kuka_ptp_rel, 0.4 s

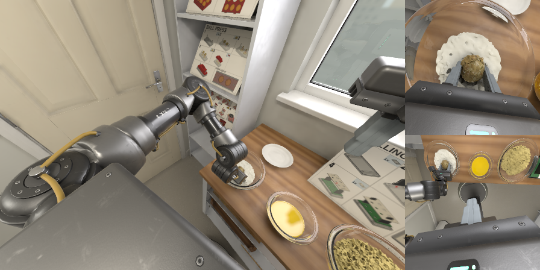R joints 161 10 -122 112 -44 58 -163, 375 -83 471, 0 0 -100, 0 -100 0, 0. L joints 88 12 -123 120 -59 -55 -2, 486 88 44, 58 -16 -80, -26 -96 0, 46. Torso joints 725. Base. Head 34 46. Camera 115 45 643, 58 39 -71, 57 -83 0

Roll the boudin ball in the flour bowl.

R: PTP_REL {A1 0.19, A2 0.25, A3 0.21, A4 0.40, A5 0.03, A6 -0.09, A7 0.28}
R: GRIP(0.4)
L: PTP_REL {A1 3.00, A2 0.30, A3 3.99, A4 -6.38, A5 -1.25, A6 23.73, A7 -4.95}
L: GRIP(44.6)
